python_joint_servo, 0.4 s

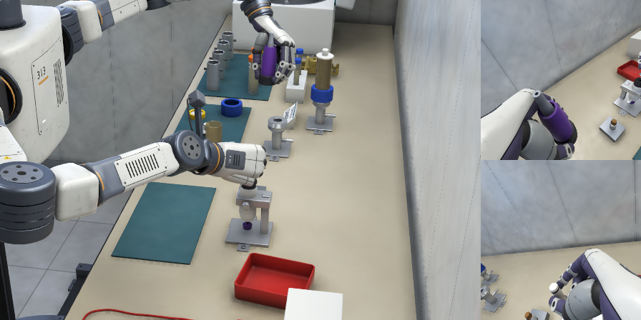R joints 91 56 -99 117 -127 21 -73, 551 -53 184, 0 85 -53, 100 0 0, 4, tips 15 32 124, 16 57 125, 7 44 68, -10 41 61, -21 40 55. L joints 99 69 -86 101 108 -60 20, 550 255 236, -13 -39 -91, -94 34 -1, 31, tips 14 -23 124, 24 -70 125, 6 -70 125, -10 -43 55, -22 -42 50. Torso joints 596. Camera 712 -1379 897, -12 87 -47, 99 15 2
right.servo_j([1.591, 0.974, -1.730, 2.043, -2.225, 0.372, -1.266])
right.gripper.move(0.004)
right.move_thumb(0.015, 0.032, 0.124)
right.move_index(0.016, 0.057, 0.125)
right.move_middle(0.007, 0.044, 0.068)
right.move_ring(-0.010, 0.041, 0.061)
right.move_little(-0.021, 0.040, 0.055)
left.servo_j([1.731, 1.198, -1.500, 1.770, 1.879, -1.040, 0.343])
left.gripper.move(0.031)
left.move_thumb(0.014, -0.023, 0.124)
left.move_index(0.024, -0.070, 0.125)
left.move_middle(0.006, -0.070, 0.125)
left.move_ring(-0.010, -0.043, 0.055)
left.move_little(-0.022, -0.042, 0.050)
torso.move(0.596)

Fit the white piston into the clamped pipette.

right.servo_j([1.593, 0.953, -1.740, 2.037, -2.219, 0.402, -1.270])
right.gripper.move(0.000)
right.move_thumb(0.015, 0.037, 0.123)
right.move_index(0.016, 0.053, 0.124)
left.servo_j([1.732, 1.198, -1.500, 1.770, 1.878, -1.040, 0.344])
left.gripper.move(0.016)
left.move_thumb(0.017, -0.056, 0.112)
left.move_index(0.022, -0.053, 0.120)
left.move_middle(0.006, -0.054, 0.119)
left.move_ring(-0.011, -0.042, 0.056)
